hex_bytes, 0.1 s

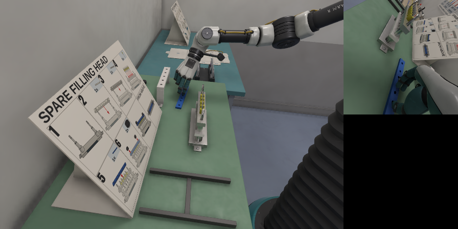R 77 447 805, -21 97 8, -37 0 -93, 29, tips 15 25 124, 24 69 125, 7 68 125, -10 40 66, -22 39 60. Base. Camera 470, 3 59 81, 100 -6 0

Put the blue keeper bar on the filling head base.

7ED7F179E800800800B76800800800800800800800800800800800800800800800800800800
